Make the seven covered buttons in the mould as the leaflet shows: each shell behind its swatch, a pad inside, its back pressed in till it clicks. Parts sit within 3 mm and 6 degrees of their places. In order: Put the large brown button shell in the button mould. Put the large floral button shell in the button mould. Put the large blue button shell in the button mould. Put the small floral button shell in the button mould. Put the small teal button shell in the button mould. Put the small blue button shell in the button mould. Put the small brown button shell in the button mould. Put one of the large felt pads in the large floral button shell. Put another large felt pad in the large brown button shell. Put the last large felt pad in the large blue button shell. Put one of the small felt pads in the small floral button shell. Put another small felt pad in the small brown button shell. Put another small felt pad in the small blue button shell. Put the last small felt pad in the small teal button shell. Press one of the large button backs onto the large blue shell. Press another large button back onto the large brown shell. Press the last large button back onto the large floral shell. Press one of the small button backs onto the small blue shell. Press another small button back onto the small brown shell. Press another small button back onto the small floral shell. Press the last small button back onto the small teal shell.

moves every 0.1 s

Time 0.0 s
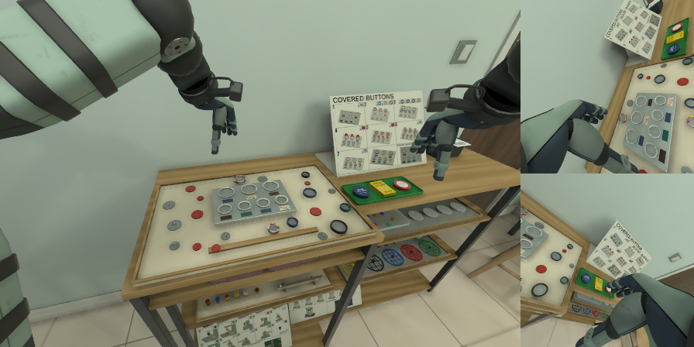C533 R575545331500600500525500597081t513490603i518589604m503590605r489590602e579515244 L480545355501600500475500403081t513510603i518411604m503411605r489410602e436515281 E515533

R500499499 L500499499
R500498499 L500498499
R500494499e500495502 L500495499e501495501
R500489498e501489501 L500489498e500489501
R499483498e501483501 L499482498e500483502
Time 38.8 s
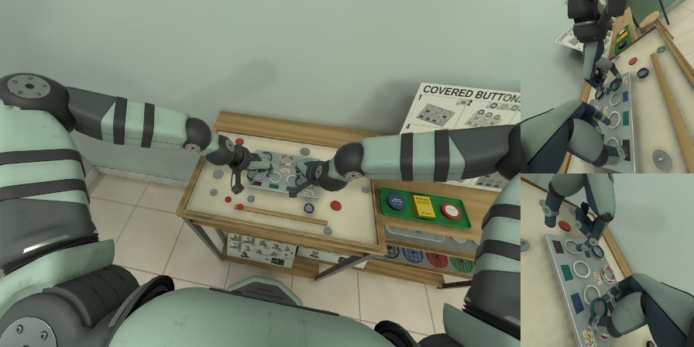C557 R529639335500600500478500598016t512519604i513558605m506538553r492535547e586549290 L498635335501600500412501453027t513488605i512434605m505464562r492466555e418549310 E510557

R454502518501497500500r500501499 L463500496500498501500e467504483
R464504514501498500500 L471501497
R476506509 L481502498500499500500
R489504505 L492502499
L499500499
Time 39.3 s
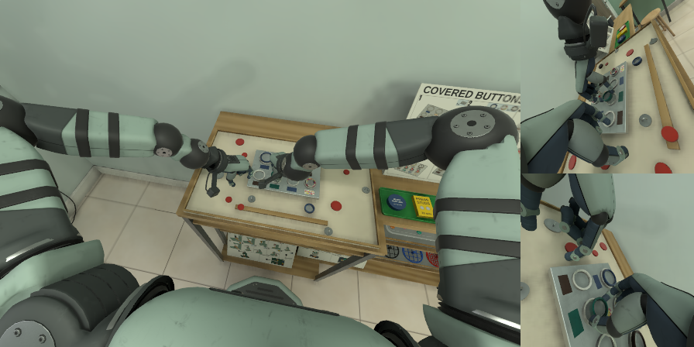C557 R513641342500600500475500597016t512519604i513558605m506538553r492536547e571552297 L485637335501600500413501451027t513488605i512434605m505464562r492466555e406551304 E510557

hold
hold
R501499499500499500500
hold
R501499499
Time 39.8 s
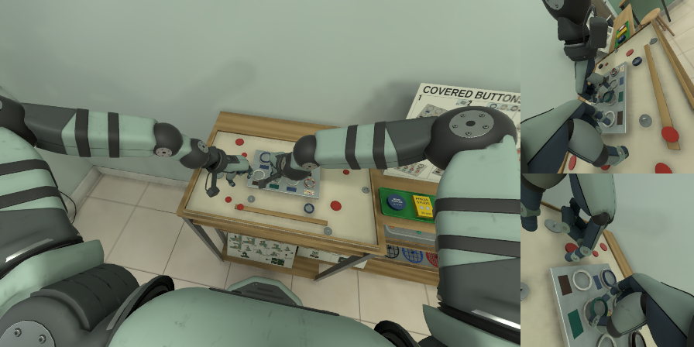C557 R512641342500600500475500597016t512519604i513558605m506538553r492536547e571552297 L485636335500600500413500451027t513488605i512434605m505464562r492466555e406551304 E510557

L502500499
hold
hold
hold
R502503499
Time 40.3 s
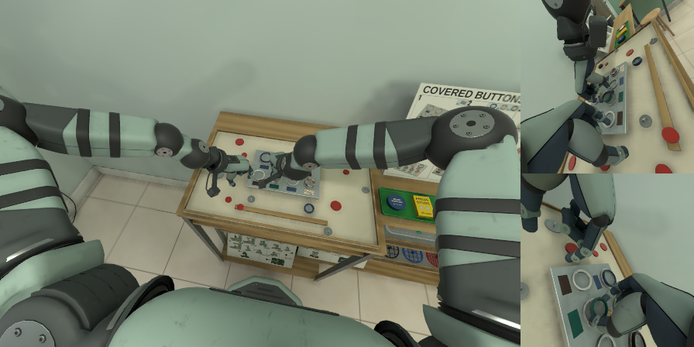C557 R512641342500600500475500597016t512519604i513558605m506538553r492536547e571552297 L485637335500600500413500451027t513488605i512434605m505464562r492466555e406551304 E510557

R503506499
R503507499
R502505499t502512497i501489498
hold
L500499498
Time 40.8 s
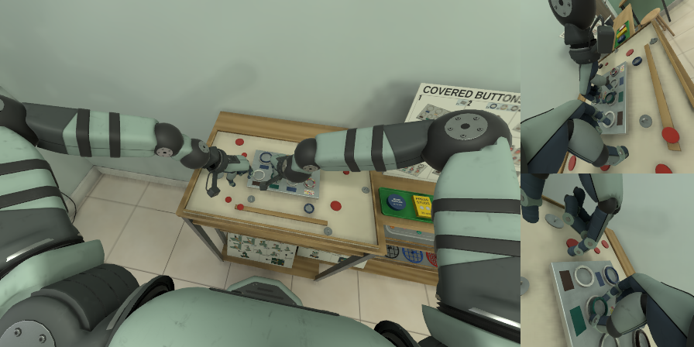C557 R513644342500600500475500597016t513520604i513558606m506538553r492536547e571554297 L485637335500600500413500451027t513488605i512434605m505464562r492466555e406551304 E510557

R500500499
hold
Rt500508499i501491498
Rt500503500i500497500
R501500498t500499500i500501500
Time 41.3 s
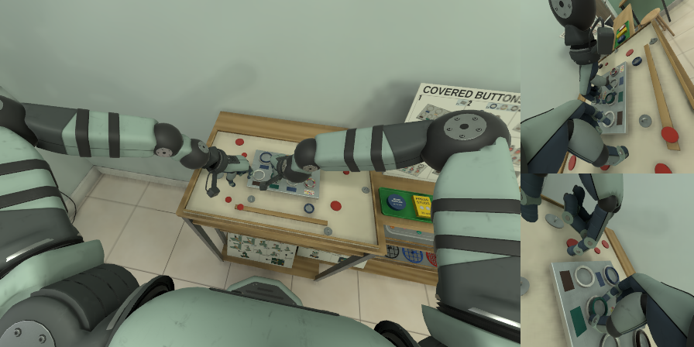C557 R513644342500600500475500597017t514519605i512559606m506538553r492536547e571554298 L485637335500600500413500451027t513488605i512434605m505464562r492466555e406551304 E510557

hold
Rt500499500i500501500
Ri500501500
Rt500497500i500503500
R500499499t500494500i501508500m500499503r500499502
R500497499i501509500m500500505r500499504 L502499499
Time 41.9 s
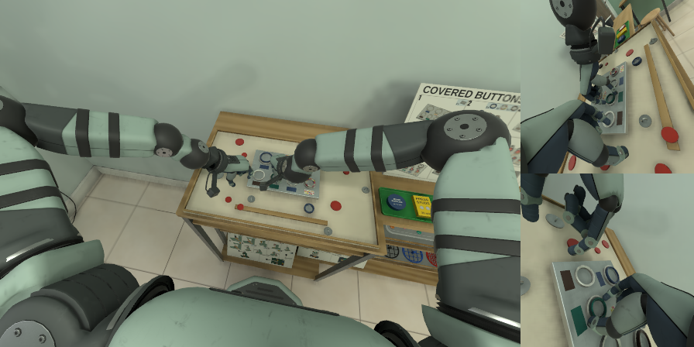C557 R513645342500600500475500597022t513515605i513563606m506537553r492536547e571554298 L485637335500600500413500451027t513488605i512434605m505464562r492466555e406551304 E510557

R500493499t499497500i500505500m500500505r500500505 L506500497
R502490499i499500500m500500505r500499505 L512501495
R509491501m500500504r500499504e509498497 L521502492500501500500
R518494504m500499504r500499503e516499495 L529502490
R532496508r500499502e525500492 L533503488500502501500
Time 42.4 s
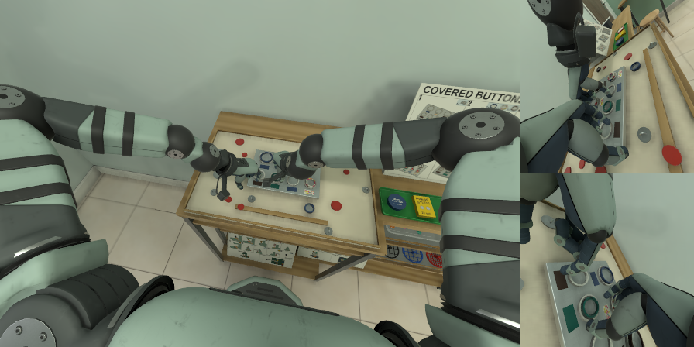C557 R516641343500600500475500597027t513512605i512567606m506537561r492534554e575552296 L493637332500600500412500452027t513488605i512434605m505464562r492466555e414551308 E510557

R543496511e532499488 L534503488
R548497512r500500501e534501486 L533503488500502500500
R549497511e534502484 L533503488
R548497512 L532504488500501500500
R548499512 L532504488500501500500
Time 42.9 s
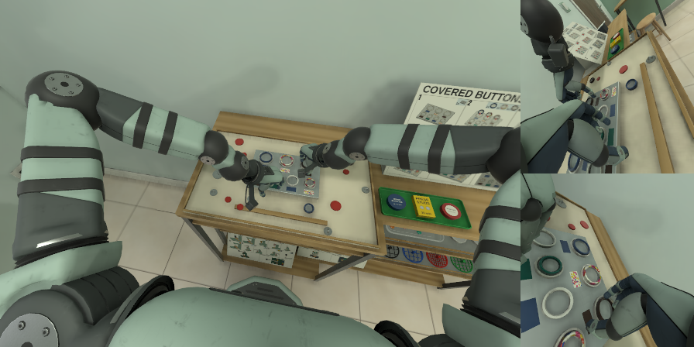C557 R539639350500600500475500597027t513512605i512567606m506536562r492534555e591552288 L510639327500600500411500454027t513488605i512434605m505464562r492466555e430550315 E510557

R548500513 L532504489500502500500
R548501513 L532504489
R548502512500501500500 L532505489500502500500
R548503512 L532505488
R546505512e512512493 L531505489501501500500e532508502
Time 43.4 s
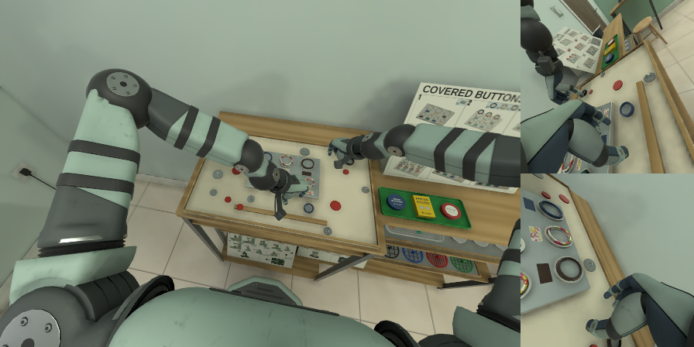C557 R565641357500600500475500597027t513512605i512567606m506536562r492534555e601554281 L527642321500600500410499457027t513488605i512434605m505464562r492466555e448552318 E510557

R544506512e509514495 L529506489501501500500e528511502
R535507509 L523506491e524509500
R523507506 L515505494500501499500
R510505502 L506502497
hold
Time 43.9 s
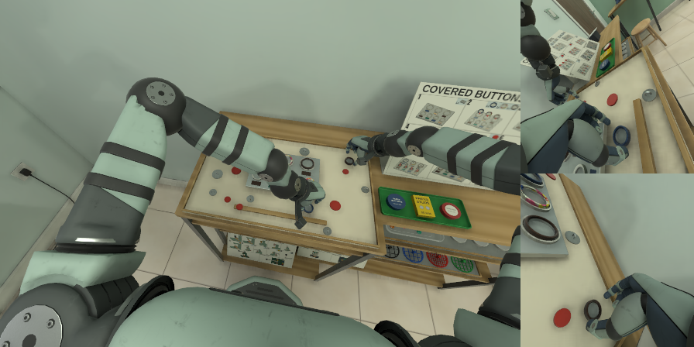C557 R580644362500600500475500597027t513512605i512567606m506536562r492534555e604559279 L537645318500600500409500458027t513488605i512434605m505464562r492466555e458555318 E510557

hold
L499500499
hold
R499503499 L500504499
R499507499 L499508499
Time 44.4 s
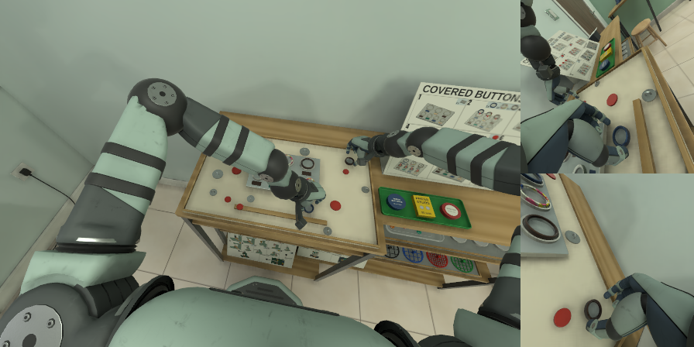C557 R581645362500600501475499597027t513512605i512567606m506536562r492534555e604559280 L538645318500600500409500458027t513488605i512434605m505464562r492466555e459556318 E510557

R498508499 L499508499
R498505499 L499506499
L499503499
R499500498 L499501499
hold
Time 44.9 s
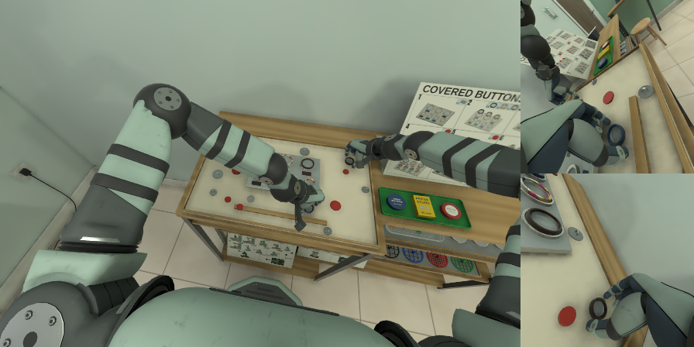C557 R581647361500600501475499597027t513512605i512567606m506536562r492534555e604560280 L538648318500600500409500458027t513488605i512434605m505464562r492466555e460558318 E510557

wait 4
L498499499
hold
hold
hold
L499500499t500496500i501504500
L499501500t500495500i501505500
Lt500495500i500505500
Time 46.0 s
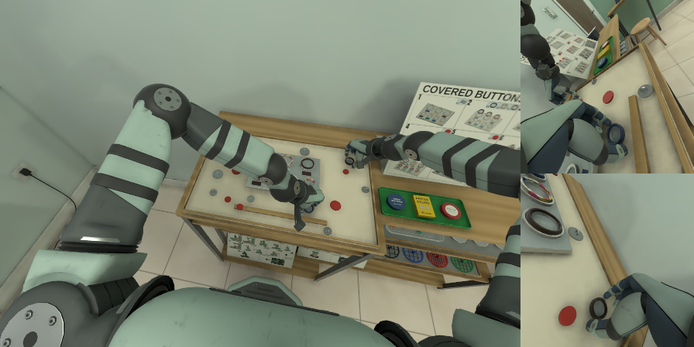C557 R581647361500600501475499597027t513512605i512567606m506536562r492534555e604560280 L538649318500600500409500458022t513485605i513437605m505464562r492466555e460558319 E510557

Lt500495500i500505500
Lt500495500i500504500
Lt500495500i500504500
Lt500498499i500502499
L499498499t500494499i500506499m500500498r500500499
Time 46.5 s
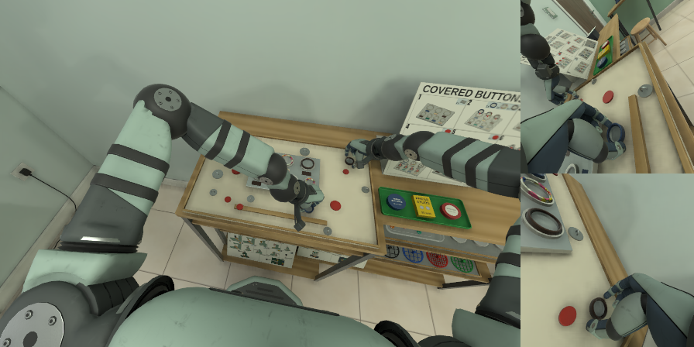C557 R581647361500600501475499597027t513512605i512567606m506536562r492534555e604560280 L538649318500600500409500458017t513481605i513440605m505464562r492466555e460558319 E510557

L499495499t500490497i501511497m500500497r500500497
L499491500t501489498
L496486506500497500500t501488497i502511497m500500497
L492483514500493500500i502511498m500500497r500500498
L486483525500488500500r500500498
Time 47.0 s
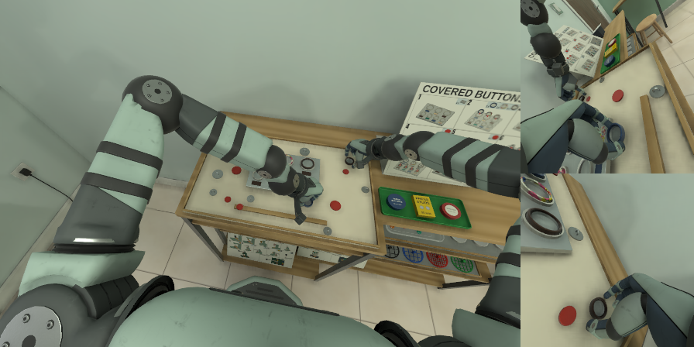C557 R580647361500600501475499597027t513512605i512567606m506536562r492534555e604560280 L536643322500600500412500452015t513480604i513441605m506463558r492466552e458554318 E510557

L483485534500484500500m500500497r500500498
L480490540500481500500e487498501
L481495539500481500500m500500497r500500498e490501501
L484503530500485500500e495506502
L489508520501490500500e499509502
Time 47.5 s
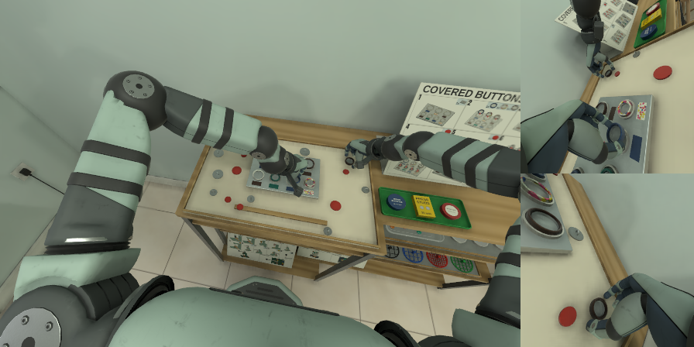C557 R581648361500600500475499597027t513512605i512567606m506536562r492534555e604561280 L527641340500600500430500429015t513480604i513441605m506463554r492466549e452552318 E510557

L494507510m500499499r500499498
R499499499
L499500499500500500500
hold
Lr500499499
L498502498
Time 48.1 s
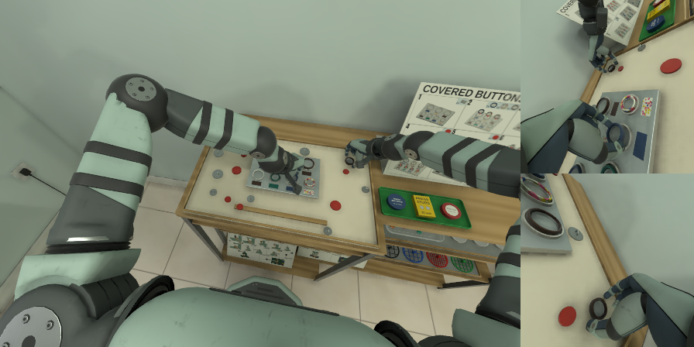C557 R581647361500600501475499597027t513512605i512567606m506536562r492534555e604560280 L526642342500600500432500427016t513480604i513441605m506463553r492465547e452554318 E510557

L498504497
L498505498
L499504499
hold
hold
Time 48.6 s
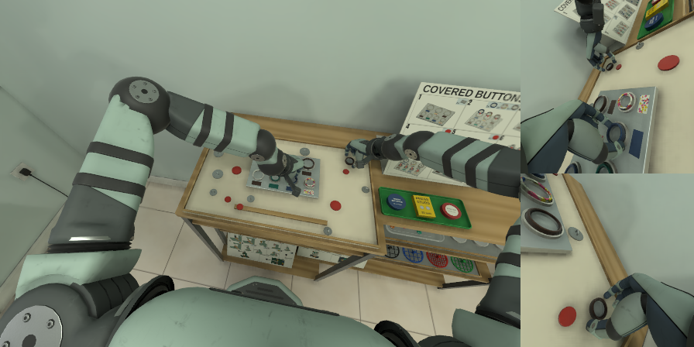C557 R581647362500600501475499597027t513512605i512567606m506536562r492534555e604560280 L526644341500600500432500427016t513480604i513441605m506463553r492464546e452555319 E510557

hold
R500500499t500504500i501495500 L499500499t501495499i500506499
R500501499t500505500i501493500 Lt500501500i500501500
Rt500505500 L499501499i500499500
Rt500505500i500493500
Rt500504500i500493500 Lt500499500i500498500
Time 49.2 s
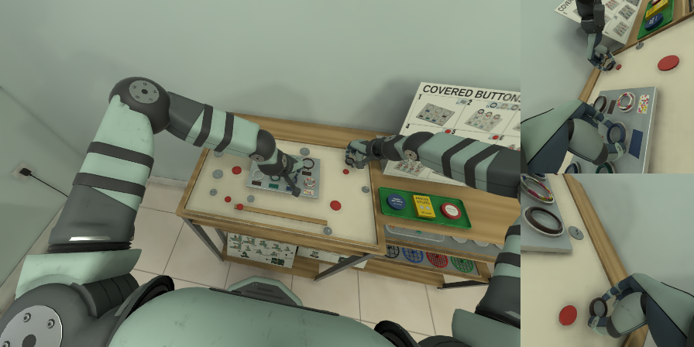C557 R581648362500600501475499597018t513517605i513559606m506536562r492534555e604561280 L526644341500600500432500427018t512482604i513441605m506463553r492464546e452555319 E510557

R499499500t500501500i500498500 L499500499t500501500i500497500
Rt500504499i500494498 Lt500504500i500493500
Rt500509498i501491497m500500498r500500498 L499498499t500506500i500493500m500501504r500501504
R499495499t501513497i502488496m500500497 L499493499t500505500i500496500m500501506
R498491498i502489497r500500497 L498489499m500501506r500501504
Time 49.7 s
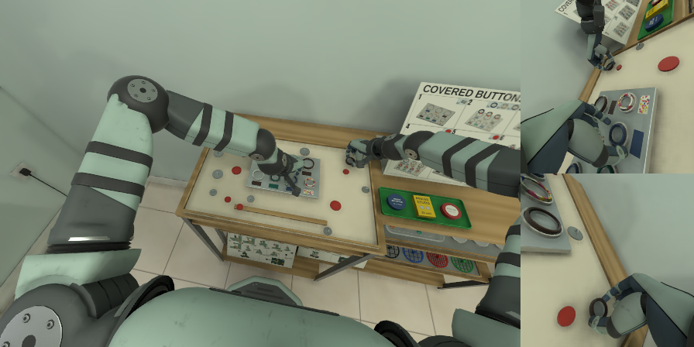C557 R581647362500600501475499597016t513518604i513557605m506536560r492534554e604560280 L526643341500600500432500427027t512488604i513434605m506464558r492465550e452554318 E510557

R491488497t501513497i501489497m500500497 L494489503m500500505r500501505
R481488495m500500497r500500498 L489492509500501500500
R466488493t501512497r500500498 L481494518500503500500m500500502r500501504
R455489491i502488497m500500497r500500498 L474495524500504500500r500500502
R449489490 L470496527500505500500
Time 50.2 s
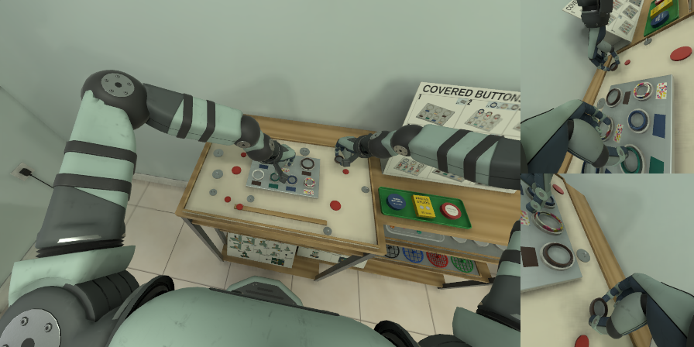C557 R566641359500600500475499597016t513518604i512557605m506536556r492534551e601555281 L517639349500600500429500430027t512488604i513434605m506464562r492466555e444552318 E510557

R447490489m500500497r500500498e482493513 L470497527500505500500
R448490489e480494514 L470498528500505500500
R449492488e476495516 L471500528501505500500
R449493489m500501499r500501498e473494516 L471501528501504500500
R448495489e470497517 L471502527500504500500
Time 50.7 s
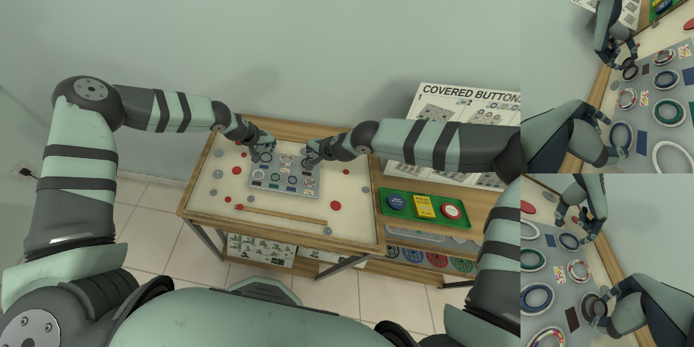C557 R539638353500600500475500597016t513518604i513557605m506537553r492535548e591551288 L502640364500600500423500436027t512488604i513434605m506464562r492466555e433553317 E510557

R448496489 L471503527500505500500
R449497488 L471503527500505500500
R450498489t500512498r500501499 L471503527500504500500
R450500489 L471504527501504499500
R449503489 L472505527501505500500
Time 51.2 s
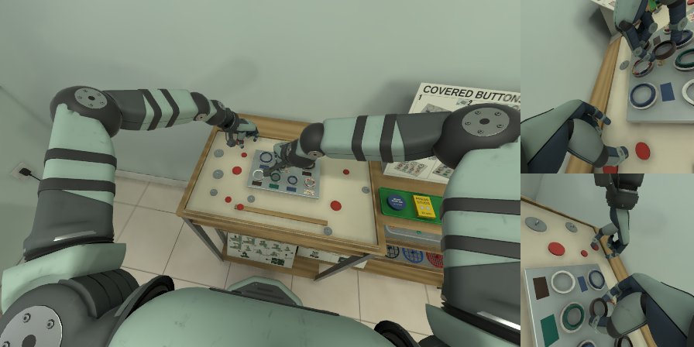C557 R513637348500600500475500597016t512518604i513557605m506537553r492536547e572550296 L487642379500600500418500443027t512488604i513434605m506464562r492466555e429558317 E510557

R452505489 L473505526500505500500
R463507491e469513508 L479505520500503500500
R476509493e479512505 L487504513501502500500
R489506496e489509503 L495502505
Re496503501
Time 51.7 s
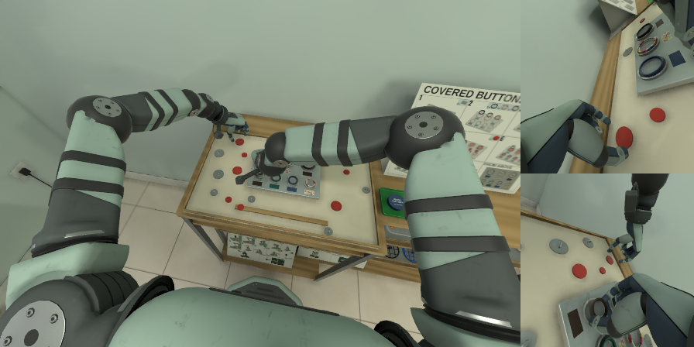C557 R498641344500600500475500597016t512518604i513557605m506537553r492536546e558554299 L479644387500600500415500447027t512488604i513434605m506464562r492466555e431563317 E510557

hold
hold
hold
L500499499
hold
R502499498
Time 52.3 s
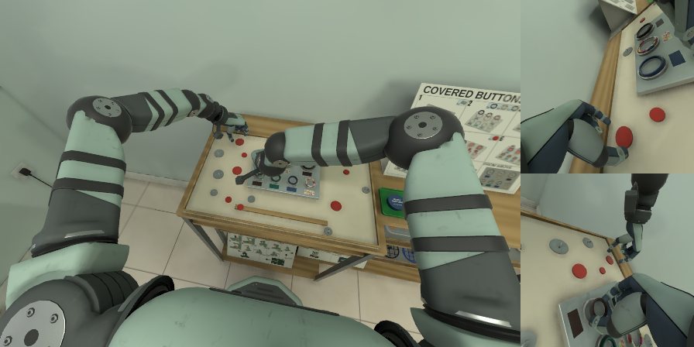C557 R498641345500600500475500597016t512518604i513557605m506537553r492536546e558554299 L479645387500600500415500447027t512488604i513434605m506464562r492466555e431563318 E510557

hold
hold
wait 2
Lt500502501i499496501
Lt500509501i499489501
Lt500516500i500482500
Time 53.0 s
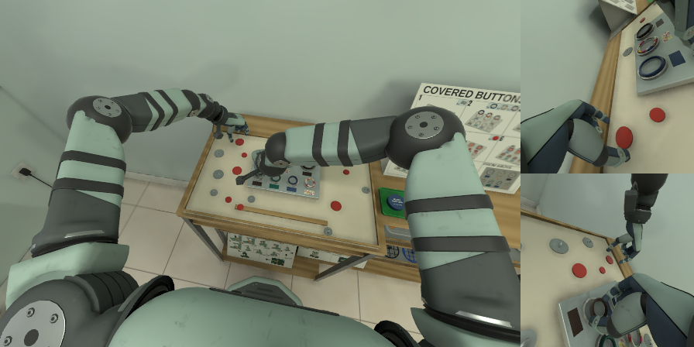C557 R499641344500600500475500597016t512518604i513557605m506537553r492536546e558554299 L479645387500600500415500447036t512493605i512426606m506464562r492466555e431563318 E510557

Lt501519498i501482498
hold
Lt500508498
hold
hold
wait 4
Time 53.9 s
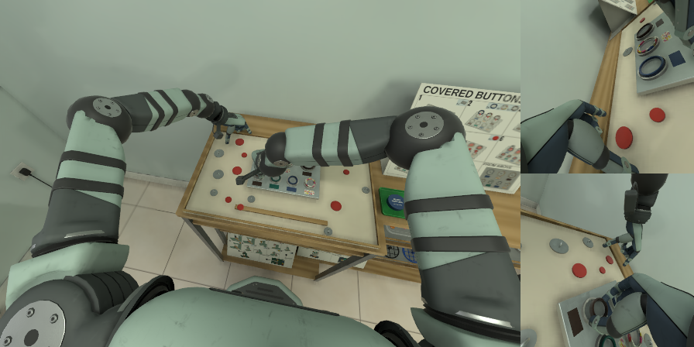C557 R499641344500600500475500597016t512518604i513557605m506537553r492536546e558554299 L479645387500600500415500447060t513510603i513412604m506464562r492466555e431563318 E510557

R501503500 L501500498t500492501i499503501
R501507501 Lt500489498i499506501
R501507501 L501501499t500487493i500509497
R501505499 Lt500488488i500510492
R501503498 L501500498t500490489i500510488
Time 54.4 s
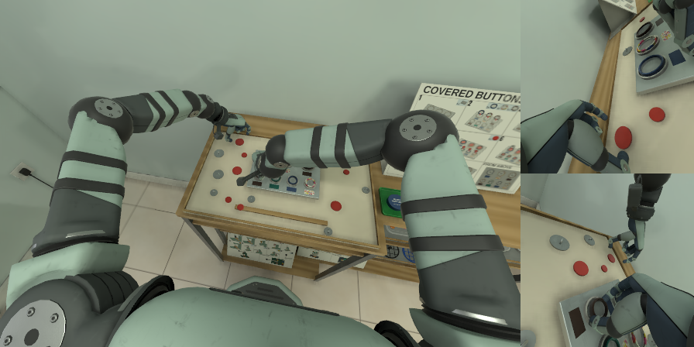C557 R499644345500600500475500597016t512518604i513557605m506537553r492536546e558556300 L479645387500600500415500447037t513494595i513425600m506464562r492466555e431563318 E510557

L501500498t500496494i500509489
L500500498t500497497i500503494
Rt502512497 L500502498t500500499i500499500
L500506499t500496499i500501501r500500499
L501510499t500500499i500501499r500500501
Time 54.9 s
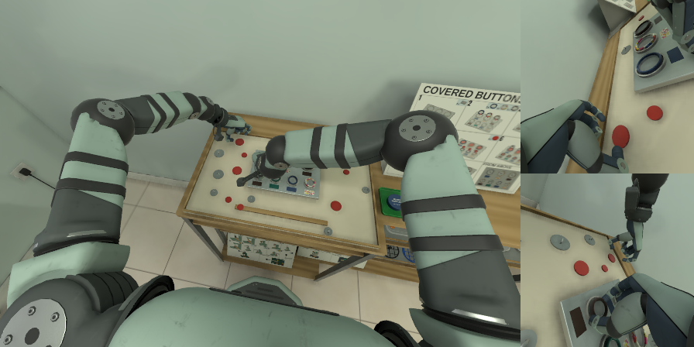C557 R499644345500600500475500597016t513519604i513557605m506537553r492536546e558556300 L479647387500600500415500447029t513489591i513430593m506464562r492466555e431564318 E510557

L501512499t500498500i500502499r499500500
L501511498t500496500i500504499m500500499r500500499
L501508498t500501500i500501499m500500501r500500499
L501506498i500500499r500500501
L501502499500500500500r500500501
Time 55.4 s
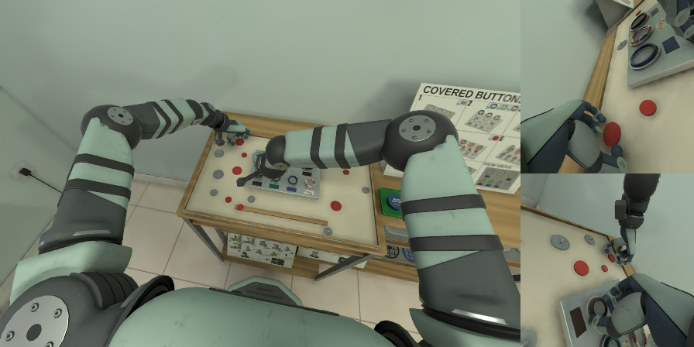C557 R499644345500600500475500597016t513519604i513557605m506537553r492536546e558556300 L479653387500600500415500447028t513489591i513433591m506464562r491466555e433568318 E510557

Lt500501500
hold
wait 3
L502499498
Rt500512497
hold
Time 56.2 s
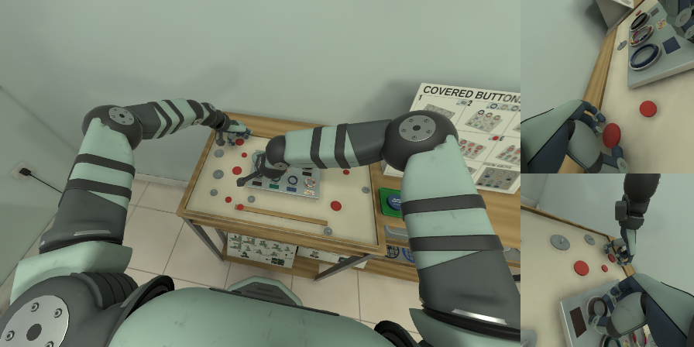C557 R499644345500600500475500597016t513519604i513557605m506537553r492536546e558556300 L479653387500600500415500447029t513489591i513432591m506464563r492466556e433568319 E510557

hold
Rt500509498i501491498 L499499498t500498500i500502500
R501501499t500503500i500497500 L499500498t501495500i501505500
Rt501500500i500501500 L499500499t501495500
Rt500499500 Lt501496500i501505500
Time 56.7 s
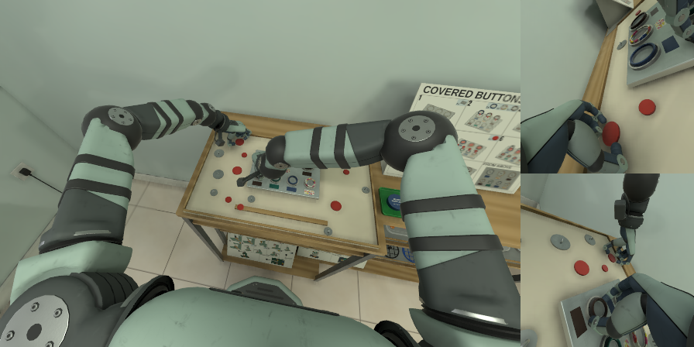C557 R499645345500600500475500597018t513517604i512558605m506537553r492536546e558556300 L479653387500600500415500447023t514485591i514436591m506464563r492466556e433569319 E510557

Ri500501500 Lt500497500i500505500
Rt500499500i500501500 Li500505500
R500499499t500498500i500504500 Li500505500
R500497499t500494500i500510500m500499503r500499503 Lt500498500i500505501
R500493499t500494500i501511500m500500505r500498505 Lt500501500i500501500
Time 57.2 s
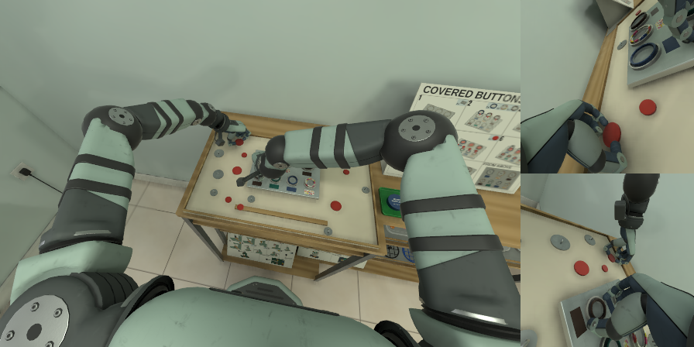C557 R499644345500600500475500597025t513513604i513564605m506537554r492535548e557556300 L479653387500600500415500447018t514484591i514442592m506464563r492466556e433569318 E510557

R502490499t500497500i500506500m500500505r500498507 Lt500498499i501503499m500500498r500500499
R508489496i500501500m499500505 Lt500495498i501505497m500500497r500500497
R516490492t500501500i500498500m499500505r500500504 L500499498t500494498
R529492487 L501495498t500493498i501508497m500500497
R539494483i500499500m500500502 L502491498m500500497r500500498
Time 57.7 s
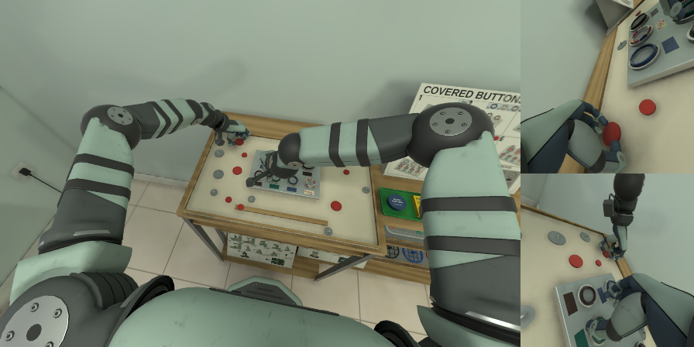C557 R507640341500600500475500597027t513512604i513567605m505537562r492534555e564552298 L479652387500600500415500447018t514483591i514441592m506464559r492466553e433568318 E510557

R544495480e543494488 L508489495500498500500r500500498e499496501
R544497479 L516489489500496500500m500500497r500500498e498494499
R544498480 L528488481500493500500e502490500
R544499480 L538486477500490500500m500500497r500500498e507485500
R544502480 L544487473500489500500e514487502
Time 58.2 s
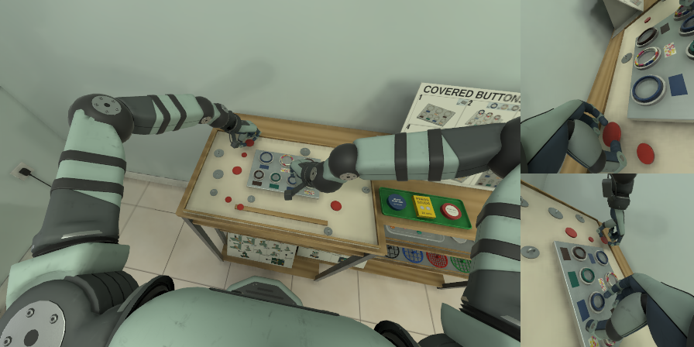C557 R530638332500600500475500597027t513512604i513567605m505537562r492534555e587548290 L492646379500600500422500437018t514483591i514441592m506464555r492466550e432562318 E510557

R545503480 L545488473500489500500e519490503
R545504480 L545490473500489500500m500499499r500499498e523492503
R544505480 L544491473499489500500e527494503
R543507480 L543494473499489500500e531497503
R540508481 L541497474500489501500e534500502
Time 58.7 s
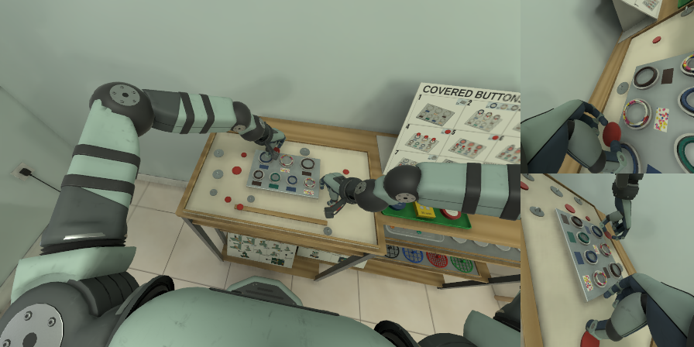C557 R553641322500600501475499597027t513512604i513567605m505537562r492534555e608552273 L515642366500600500436500423018t514483591i514441592m506463553r492465548e443558319 E510557

R531509485 L532502479500492501500m500499499r500499499e531502501
R521508489 L521505486500495500500
R510505494 L509504494500497500500
hold
R498500500
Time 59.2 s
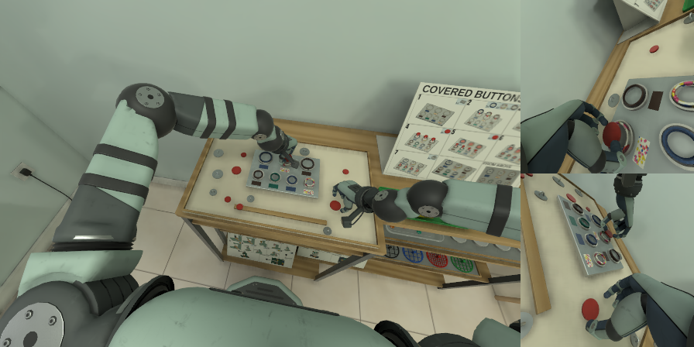C557 R560644319500600500475499597027t513512604i513567605m505537562r492534555e617556263 L523643362500600500442500419019t514483591i514441592m506462552r492464547e452558319 E510557

hold
hold
hold
R499499499
L498500499
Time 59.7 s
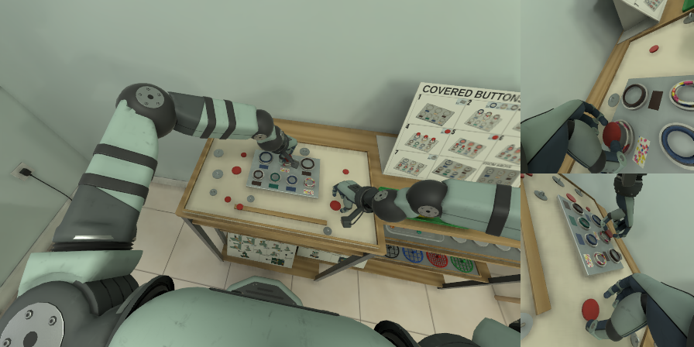C557 R560644319500600500475500597027t513512604i513567605m505537562r492534555e616556263 L523643362499600500442500419019t514483591i514441592m506462552r492464547e452558319 E510557

R498499499
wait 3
Ri500501500
Rt500495501i500507501
Rt500487501i500515501
Rt500481500i500519499
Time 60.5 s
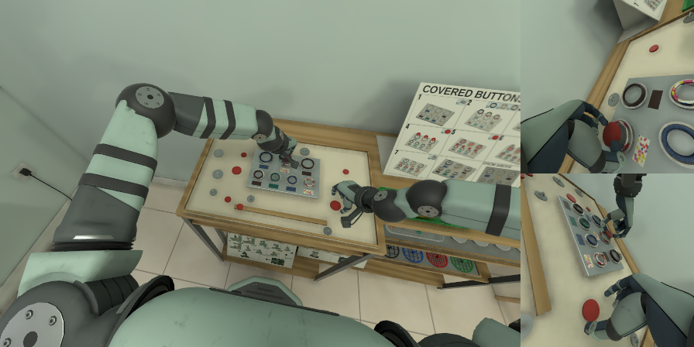C557 R560644319500600500475500597036t513507605i513574606m505537562r492534555e616556263 L522643362499600500442500419019t514483591i514441592m506462552r492464547e452558319 E510557

Rt500483498i500515497
hold
Ri500503499
hold
hold
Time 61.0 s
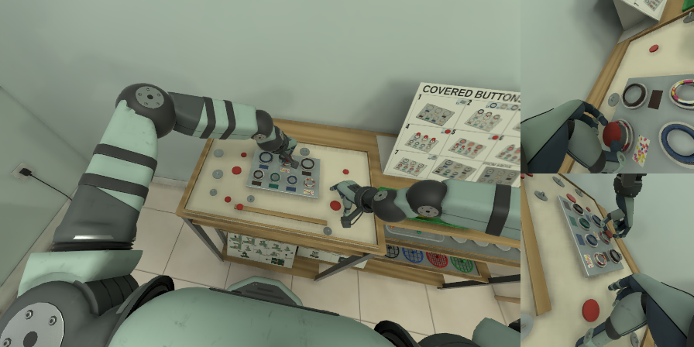C557 R560644319500600500475500597060t513490603i513588604m505537562r492534555e616556263 L522643362499600500442500419019t514483591i514441592m506462552r492464547e452558319 E510557

Rt500503501i500496501 L500503500
R499500499t500506501i500492500 L500506500
R499501499t500508499i500489496 L500507499
R499501499t500510494i500490491 L500505499
R498501499t500511489i500491488 L499503499
